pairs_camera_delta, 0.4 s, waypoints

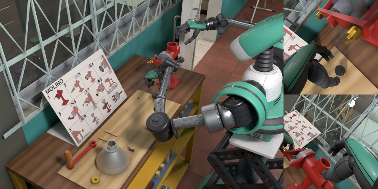R 212 -291 1571, -60 65 46, -79 -45 -41, 50, tips 15 15 124, 24 79 125, 6 80 125, -10 40 66, -21 39 59. L 69 -36 1547, 0 78 62, 71 44 -55, 55, tips 15 -12 125, 23 -82 126, 7 -82 125, -10 -40 66, -22 -39 60. Base. Camera 1024, 0 -79 -62

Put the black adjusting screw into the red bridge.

R: position x=+0 y=+0 z=+0 grip=+1 thumb thumb_x=+0 thumb_y=+0 thumb_z=+0 index index_x=+0 index_y=+0 index_z=+0 middle middle_x=+0 middle_y=+0 middle_z=+0 ring ring_x=+0 ring_y=+0 ring_z=+0 little little_x=+0 little_y=+0 little_z=+0 | L: position x=-2 y=+37 z=+29 rotation rx=-0.1 ry=-0.3 rz=+0.4 grip=+1 thumb thumb_x=+0 thumb_y=+0 thumb_z=+0 index index_x=+0 index_y=+0 index_z=+0 middle middle_x=+0 middle_y=+0 middle_z=+0 ring ring_x=+0 ring_y=+0 ring_z=+0 little little_x=+0 little_y=+0 little_z=+0 | base forward=+0 left=+0 turn_left=+0.0
